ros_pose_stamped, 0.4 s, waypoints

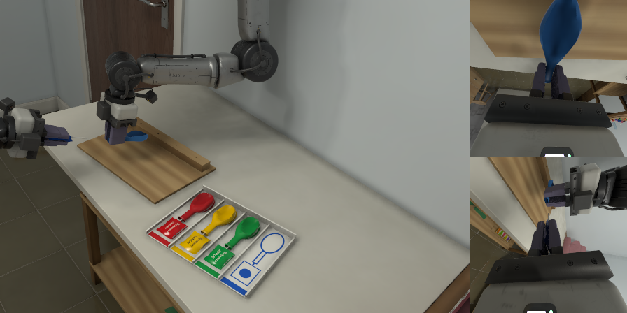R 17 -229 926, 9 94 -34, 3 34 94, 6. L 23 -101 886, -1 -16 -99, 100 -3 -1, 15. Base. Camera 861 -503 1470, -59 58 -56, 64 76 11
right_pose: {position: {x: 0.0175, y: -0.2289, z: 0.9261}, orientation: {x: 0.039, y: 0.818, z: 0.574, w: 0.028}}
right_gripper: {position: 0.0059}
left_pose: {position: {x: 0.0230, y: -0.1009, z: 0.8863}, orientation: {x: 0.715, y: 0.694, z: -0.062, w: 0.055}}
left_gripper: {position: 0.0145}
base: {forward: 0.0000, left: 0.0000, turn_left: 0.000}

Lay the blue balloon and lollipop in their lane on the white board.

right_pose: {position: {x: 0.0192, y: -0.1972, z: 0.9151}, orientation: {x: 0.039, y: 0.818, z: 0.574, w: 0.028}}
right_gripper: {position: 0.0000}
left_pose: {position: {x: 0.0293, y: -0.1041, z: 0.8913}, orientation: {x: 0.729, y: 0.664, z: -0.123, w: 0.110}}
left_gripper: {position: 0.0000}
